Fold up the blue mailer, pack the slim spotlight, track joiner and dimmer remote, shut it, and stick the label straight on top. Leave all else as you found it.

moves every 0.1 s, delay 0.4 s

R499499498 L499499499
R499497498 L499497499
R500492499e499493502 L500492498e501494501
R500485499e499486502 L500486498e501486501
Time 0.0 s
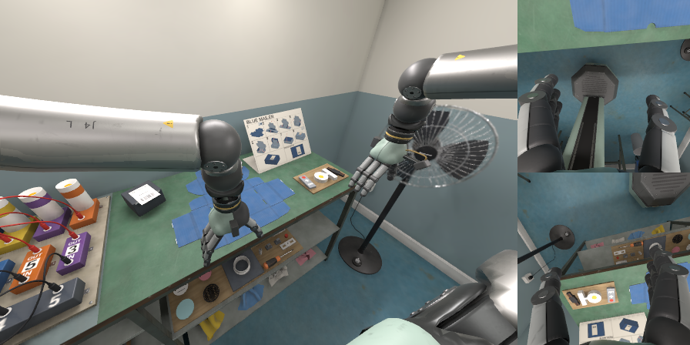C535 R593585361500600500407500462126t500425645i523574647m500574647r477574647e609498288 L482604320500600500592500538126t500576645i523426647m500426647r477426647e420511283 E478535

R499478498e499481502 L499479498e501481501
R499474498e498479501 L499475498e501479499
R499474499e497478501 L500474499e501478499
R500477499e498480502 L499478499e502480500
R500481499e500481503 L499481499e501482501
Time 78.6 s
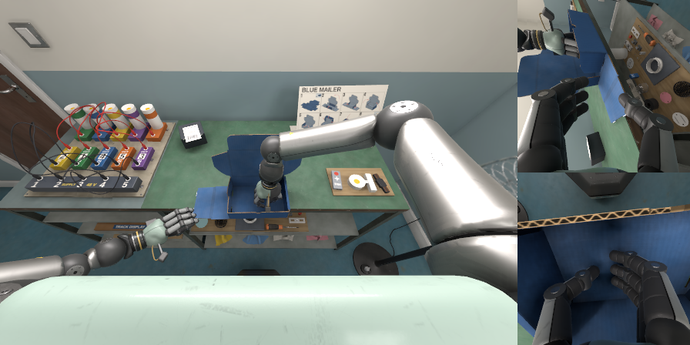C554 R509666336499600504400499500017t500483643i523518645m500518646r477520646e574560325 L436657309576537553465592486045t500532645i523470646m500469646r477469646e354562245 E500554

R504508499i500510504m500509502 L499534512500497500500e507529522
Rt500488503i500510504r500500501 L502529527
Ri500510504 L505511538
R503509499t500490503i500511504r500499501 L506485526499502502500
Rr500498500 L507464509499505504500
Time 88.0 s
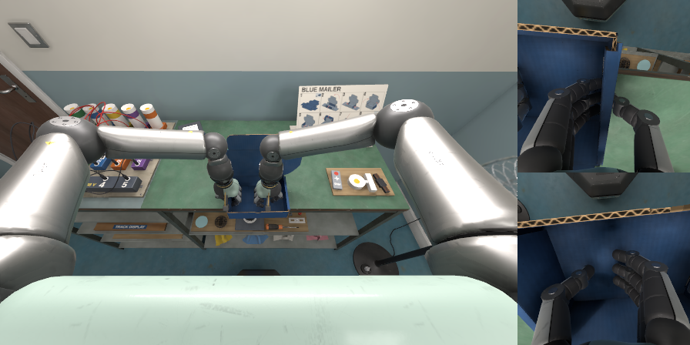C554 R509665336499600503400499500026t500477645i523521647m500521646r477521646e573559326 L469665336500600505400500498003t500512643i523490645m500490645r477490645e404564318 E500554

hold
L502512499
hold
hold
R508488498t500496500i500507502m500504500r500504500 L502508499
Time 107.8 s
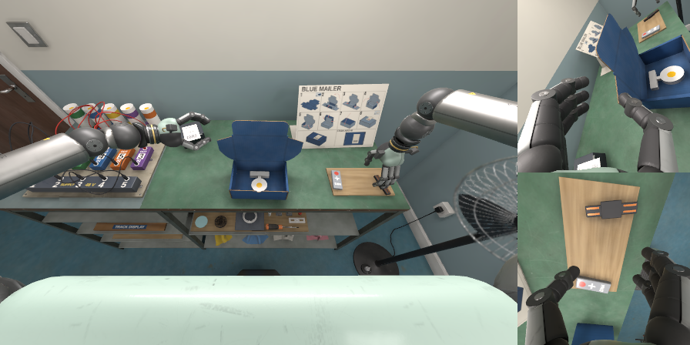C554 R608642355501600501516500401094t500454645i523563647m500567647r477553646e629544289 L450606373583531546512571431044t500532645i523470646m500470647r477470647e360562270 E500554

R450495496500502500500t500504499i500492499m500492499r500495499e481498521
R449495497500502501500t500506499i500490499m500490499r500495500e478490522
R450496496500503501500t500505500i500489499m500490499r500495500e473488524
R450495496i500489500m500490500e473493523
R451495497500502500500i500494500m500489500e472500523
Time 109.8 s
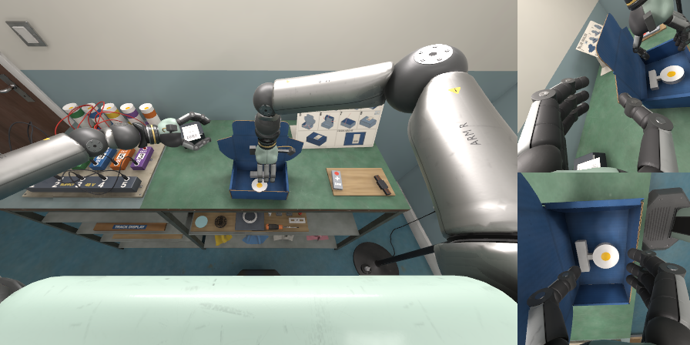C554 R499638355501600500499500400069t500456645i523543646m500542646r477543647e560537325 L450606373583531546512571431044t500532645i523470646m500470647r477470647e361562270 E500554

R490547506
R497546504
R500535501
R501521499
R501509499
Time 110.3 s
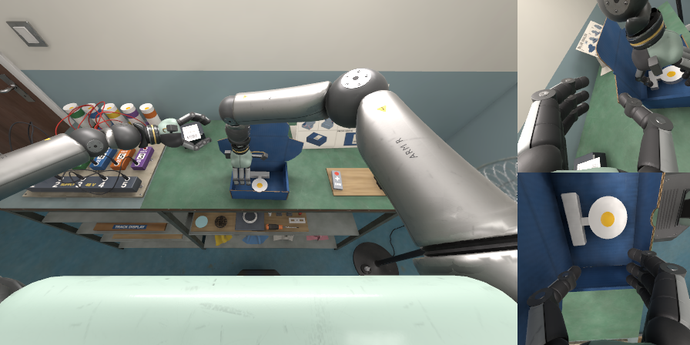C554 R482652358501600500497500400069t500456645i523543646m500542646r477543647e540551324 L450606373583531546512571431044t500532645i523470646m500470647r477470647e361562270 E500554

hold
hold
Rm500501500
Ri500499501m500501501
hold
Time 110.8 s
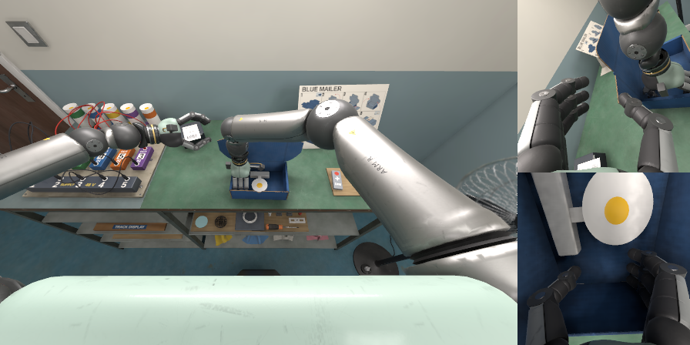C554 R482665359500600500498500400069t500456645i523543646m500542646r477543646e537558323 L450606373583531546512571431044t500532645i523470646m500470647r477470647e360562270 E500554

R502494498r500500501
R502480498
R502468499
R501463498
R502465496i500500499
R503469494r500500499
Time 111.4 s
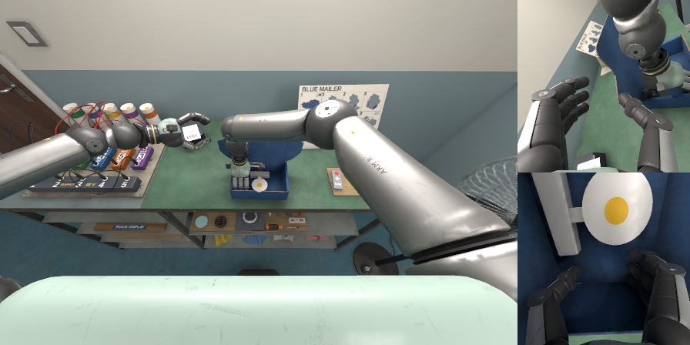C554 R482663359500600500498500400070t500456645i523543647m500543647r477543647e538556323 L450606373583531546512571431044t500532645i523470646m500470647r477470647e361562270 E500554

R504471492
R505472492i500501500m500500499
R515477492t500496500i500504500m500503499r500504500
R534484492t500493500i500507500m500507499r500507500
R549492493500499500500t500490500i500510500m500510500r500510500
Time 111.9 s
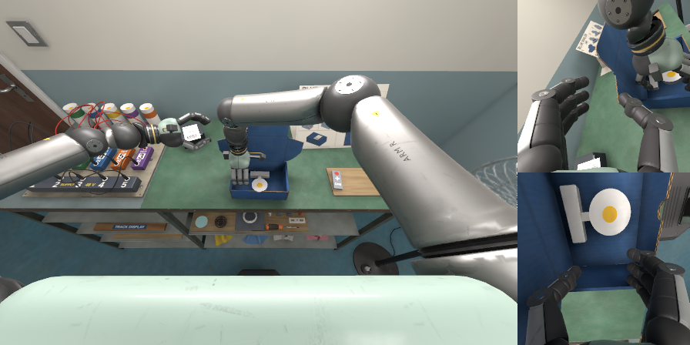C554 R482645357500600501497501400070t500456645i523542646m500543647r477543647e544544324 L450606373583531546512571431044t500532645i523470646m500470647r477470647e360562270 E500554

R554497496500498500500t500488500i500511500m500511500r500511500
R554500497500498500500t500488500i500512500m500511500r500511500e547493496
R553500497500498500500t500488500i500512500m500511500r500511500
R553500498499497500500t500488500i500512500m500511500r500511500
R553501498499497500500t500488500i500510500m500509500r500510500
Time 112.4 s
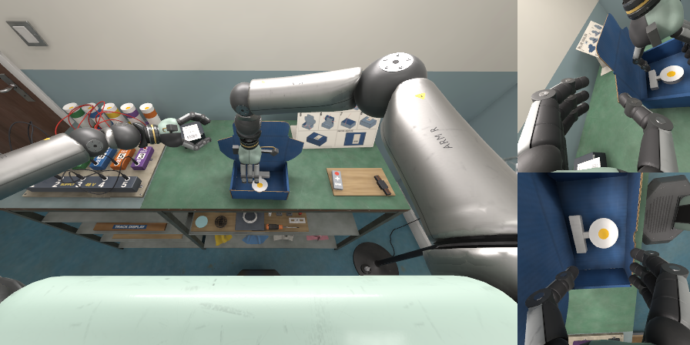C554 R501637354500600501499501400088t500447645i523552647m500553647r477552647e563539325 L450606373583531546512571431044t500532645i523470646m500470647r477470647e360562270 E500554

R553501498500497500500m500507500r500507500
R553500498i500503500
R553500498500498500500e535497484
R553500499500497499500e535497482
R552501499500497499500e533499481
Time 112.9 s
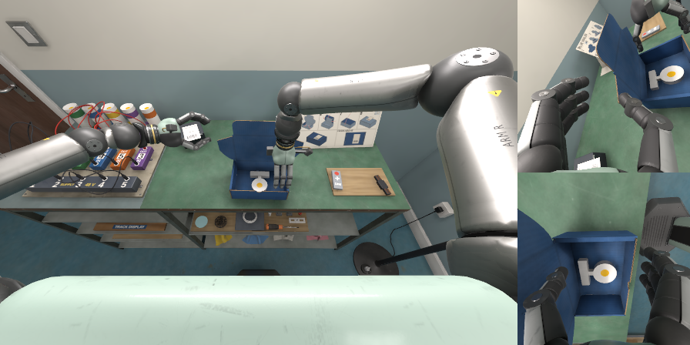C554 R526637353500600501503501400118t500432645i523568647m500567647r477568647e589536319 L450606373583531546512571431044t500532645i523470646m500470647r477470647e360562270 E500554

R552502499500498500500e531501480
R553502500500498500500e529500479
R552503501500498500500e525500480
R552503502500498500500
R552503502500497500500
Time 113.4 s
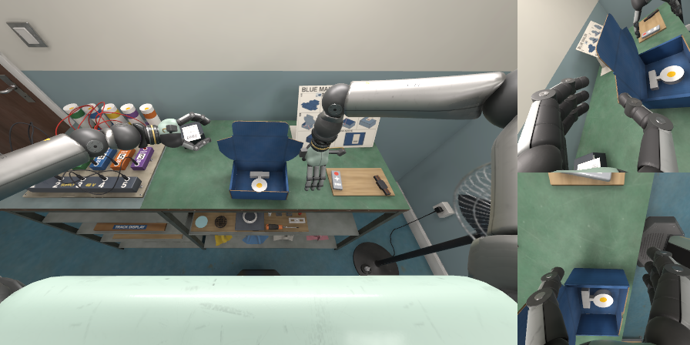C554 R557639353500600501508501400124t500428645i523570647m500570647r477570647e609536309 L450606373583531546512571431044t500532645i523470646m500470647r477470647e360562270 E500554

R552503502
R552503502500498499500
R552503502500497499500
R551502502
R551503502501498500500e510509489
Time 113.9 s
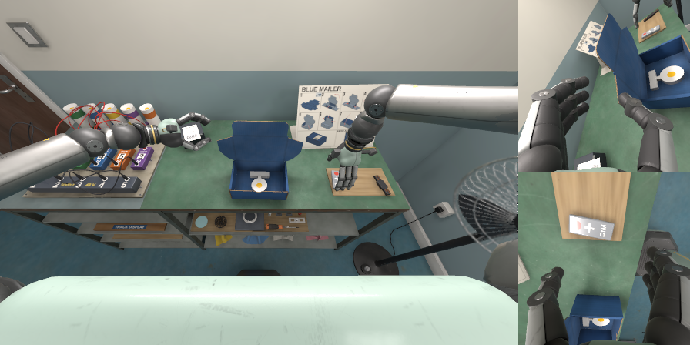C554 R585640354499600500513501401124t500428645i523570647m500570647r477570647e622537297 L450606373583531546512571431044t500532645i523470646m500470647r477470647e360562270 E500554

R551505501501497500500
R551508501
R550512502500499499500e503514498
R548517502
R546522501
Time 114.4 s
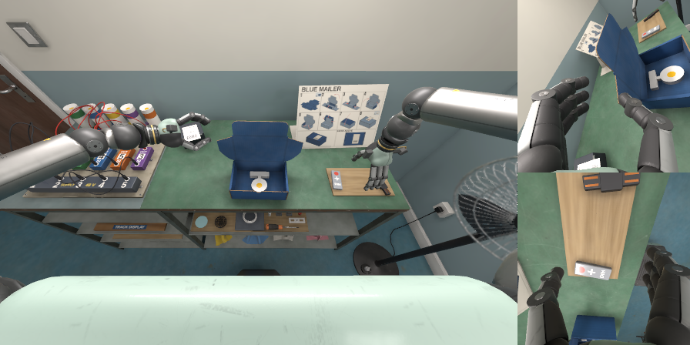C554 R614643356499600501518501402124t500428645i523570647m500570647r477570647e629541289 L450606373583531546512571431044t500532645i523470646m500470647r477470647e360562270 E500554

R535517501e497516507
R517508500e499512505
hold
hold
R498498499
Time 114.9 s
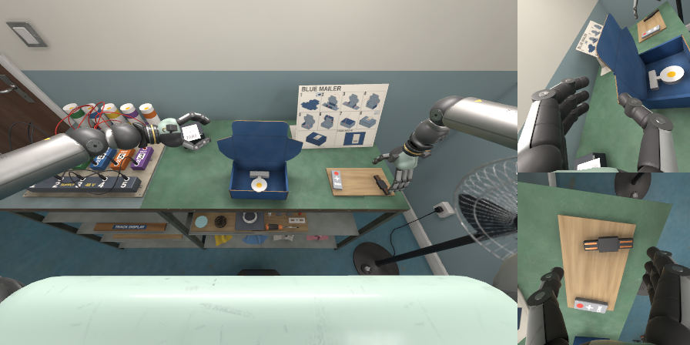C554 R638652357500600500519500402124t500428645i523570647m500570647r477570647e629549289 L450606373583531546512571431044t500532645i523470646m500470647r477470647e360562270 E500554

hold
hold
R498500499
hold
hold
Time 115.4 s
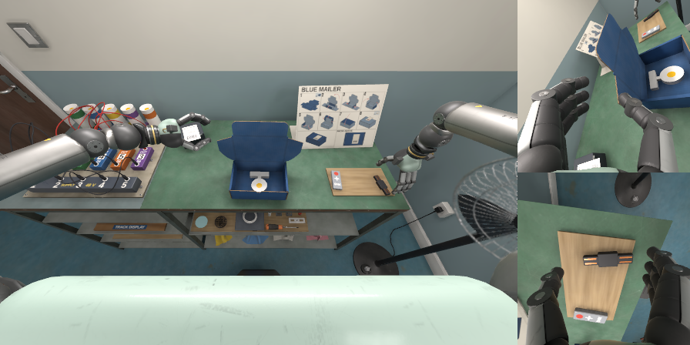C554 R639653357500600501519501402124t500428645i523570647m500570647r477570647e629550289 L450606373583531546512571431044t500532645i523470646m500470647r477470647e360562270 E500554

hold
R498508494500501501500
R496517490499502501500
R497522492
R498521496t500502500i500498500m500498500r500498500
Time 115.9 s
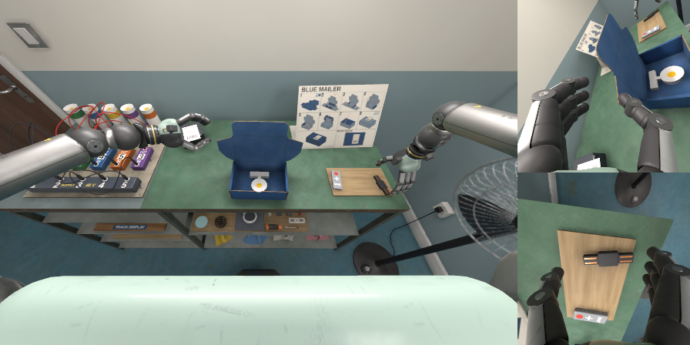C554 R639653357500600501519501402124t500428645i523570647m500570647r477570647e629550289 L450606373583531546512571431044t500532645i523470646m500470647r477470647e360562270 E500554

R500515498t500505500i500495500m500495500r500495500
R500507499t500508500i500492500m500492500r500492500
Rt500510500i500490500m500490500r500490500
Rt500509500i500489500m500489500r500490500
Rt500507500i500489500m500489500r500489500
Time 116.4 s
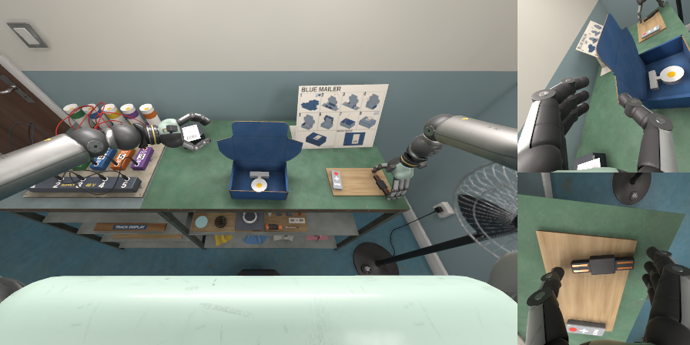C554 R638663354499600500517500401117t500431645i523566647m500566647r477566647e629554290 L450606373583531546512571431044t500532645i523470646m500470647r477470647e360562270 E500554

Rt500506500i500489500m500489500r500489500
Rt500497500i500489500m500501500r500489500
Rt500498500i500501500m500499500r500501500
Rt500504501i500502500m500497500r500502500
Rt500514501i500496500m500489500r500496500
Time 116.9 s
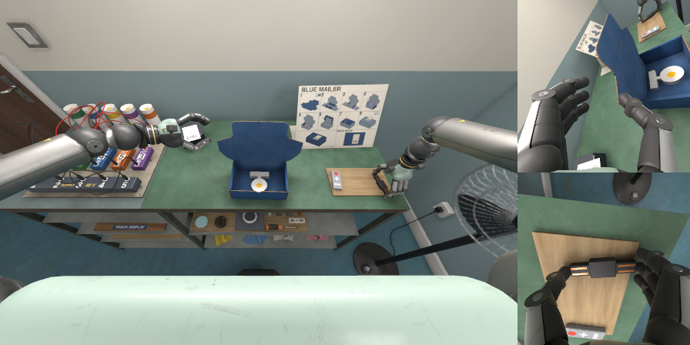C554 R638664354500600500517500401097t500440645i523552647m500555647r477552647e628555290 L450606373583531546512571431044t500532645i523470646m500470647r477470647e360562270 E500554

Rt500515501
Ri500493500m500488500r500493500
R498496499t500513500i500495500m500485501r500495500
R492479499i500496500m500483501r500496500
R484462499
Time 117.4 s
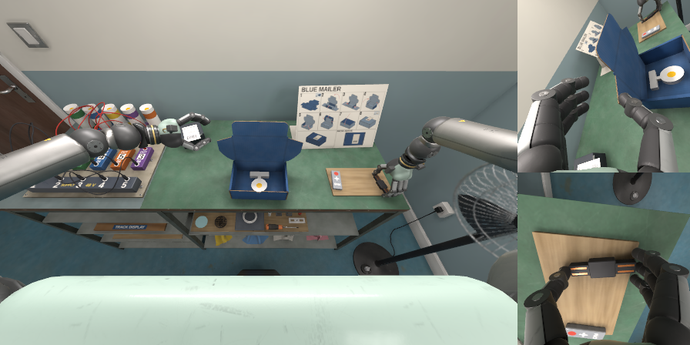C554 R638664354500600500517500401095t500442646i523546647m500555646r477546647e629555290 L450606373583531546512571431044t500532645i523470646m500470647r477470647e360562270 E500554

R475456498t500511500m500482500
R468461498
R460472498500501500500
R455484498500502500500e496492505
R452492497499502500500e492494511
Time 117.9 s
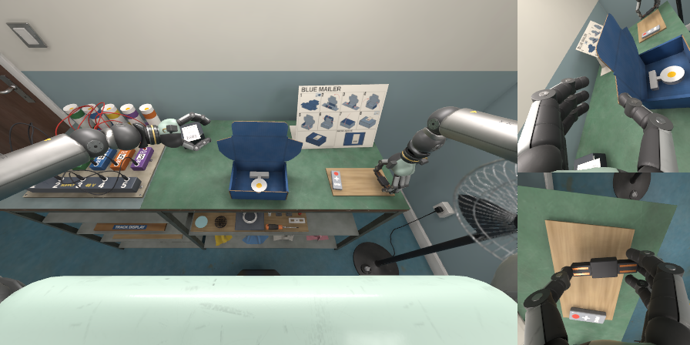C554 R631651354499600500517500401095t500444645i523541647m500556646r477541647e631549286 L450606373583531546512571431044t500532645i523470646m500470647r477470647e360562270 E500554

R449494497499502500500e491498514
R449494498500502500500e489498516
R450496497500502501500e487496517
R450495497500502501500e486498518
R450494497500502500500e482494521
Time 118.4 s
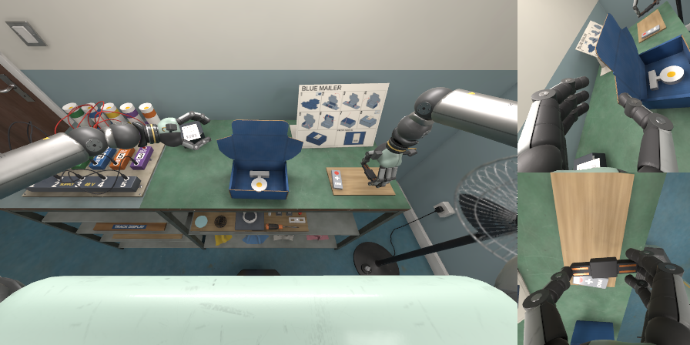C554 R604642353500600500514500401095t500443645i523541647m500556646r477541647e630545288 L450606373583531546512571431044t500532645i523470646m500470647r477470647e360563270 E500554

R450495497500502500500e479491523
R451495497500502500500e477492523
R451495497e476496523
R451496497500502501500e474499523
R451496498e469493524
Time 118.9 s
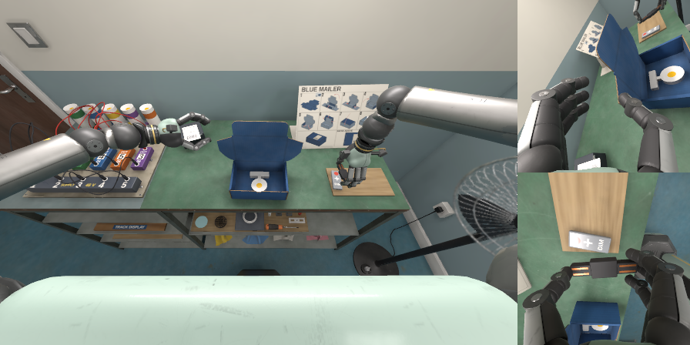C554 R577640352500600500510500400094t500443645i523541647m500556646r477541647e621542298 L450606373583531546512571431044t500532645i523470646m500470647r477470647e360562270 E500554

R451497498500502500500e465489524
R450497500500502500500e464493523
R450498500
R451499500500502501500
R451499500500502501500
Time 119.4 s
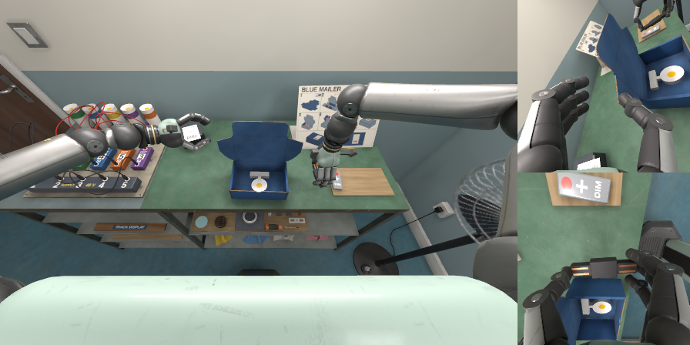C554 R550638352500600500506500400094t500443645i523541647m500556646r477541647e606538310 L450606373583531546512571431044t500532645i523470646m500470647r477470647e360562270 E500554

R452498500500502500500
R451498500500502500500e455495514
R450499501500502501500e451490511
R451498501
R452498500500502500500
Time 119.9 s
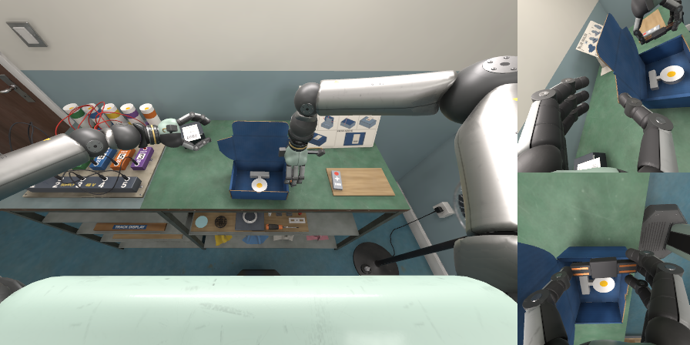C554 R525638352500600500503500400094t500443645i523541647m500556646r477541647e586539321 L450606373583531546512571431044t500532645i523470646m500470647r477470647e360562270 E500554

R452500501
R453505502501502501500
R457513503501502501500
R467526505
R479538507
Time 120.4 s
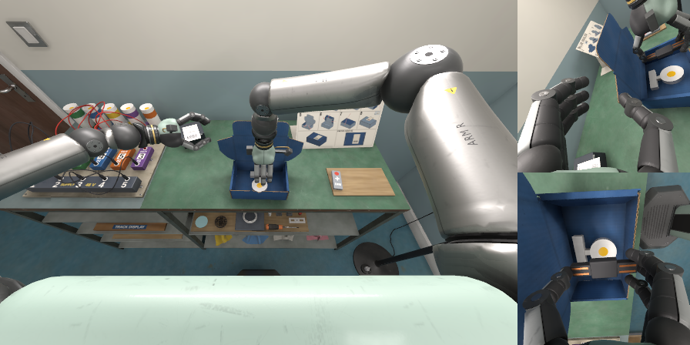C554 R498637354500600499500499400094t500443645i523541647m500556646r477541647e560538325 L450606373583531546512571431044t500532645i523470646m500470647r477470647e360562270 E500554

R490545506
R496546503
R500534501m500485501
R501520500m500483501
R502508499
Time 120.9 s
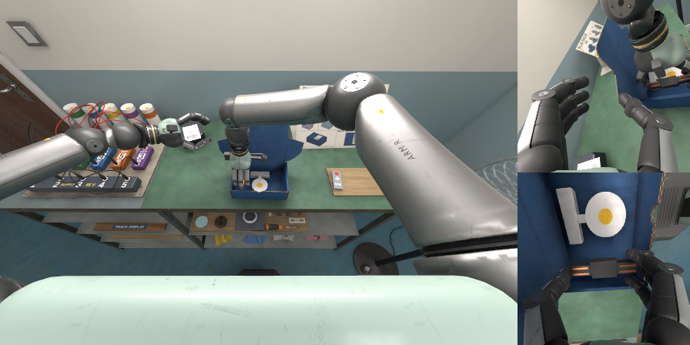C554 R482656357500600499498499400094t500443645i523540647m500556646r477541647e541550324 L450606373583531546512571431044t500532645i523470646m500470647r477470647e361562270 E500554

hold
R501499499
hold
hold
R501500498
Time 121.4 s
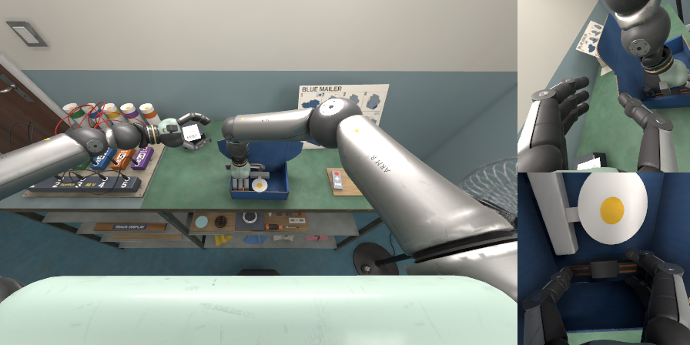C554 R482664357499600500498500400095t500444645i523540647m500556646r477541647e539557323 L450606373583531546512571431044t500532645i523470646m500470647r477470647e360562270 E500554

Rt500508501m500486501
R501500499t500503500m500495500
Rt500499500m500501500
Ri500501500r500501500
Rt500499500i500502500m500501500r500502500
Rt500499500
Rt500497500i500505500m500503500r500504500
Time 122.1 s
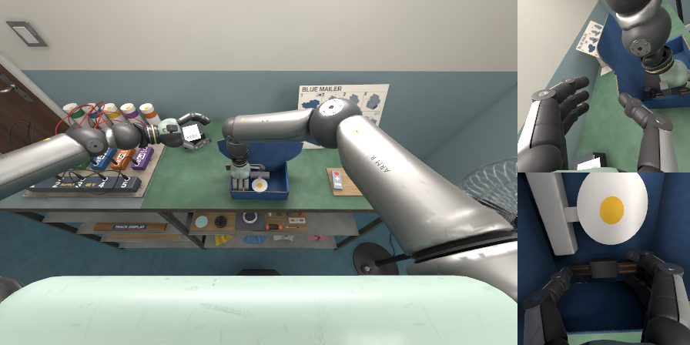C554 R482665357499600500498500400097t500443645i523541647m500557646r477541647e538558323 L450606373583531546512571431044t500532645i523470646m500470647r477470647e360562270 E500554

Rt500495500i500511500m500507500r500509500
Rt500494500i500519499m500509500r500515500
Rt500495500i500523498m500509500r500516500
Rt500498500i500512499m500507500
Rt500501500i500503500m500505500
